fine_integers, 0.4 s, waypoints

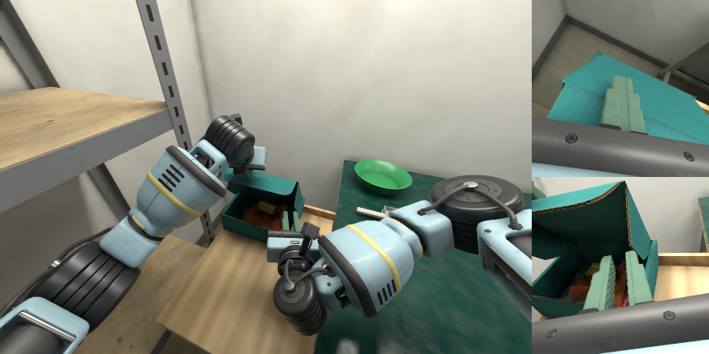R 544 -120 151, 98 -17 -14, -18 -98 -1, 14. L 696 -30 212, 65 -18 -74, -27 -96 0, 0. Base. Head -8 36. Camera 218 -12 525, 80 -11 -59, -14 -99 0
54400,-12019,15056,22823,-2076,19837,1364,69556,-3012,21241,28120,-3911,10951,0,0,0,0,-1371,6300

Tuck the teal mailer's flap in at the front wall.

51387,-9997,16409,24594,365,19713,428,69102,-2759,20709,28065,-4043,10939,0,-3,-6,-4,-1366,6302
